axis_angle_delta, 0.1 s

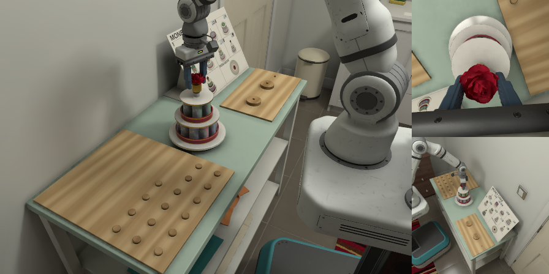R 548 -146 964, 0 0 -100, 51 86 0, 46. Base. Camera 238 690 1447, 25 -75 -62, -95 -32 0

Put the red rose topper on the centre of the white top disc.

position: 0.0 -0.1 -0.4; rotation: -0.56 0.82 -0.13 0.1; gripper: 4.1
base: 0.0 0.0 0.0
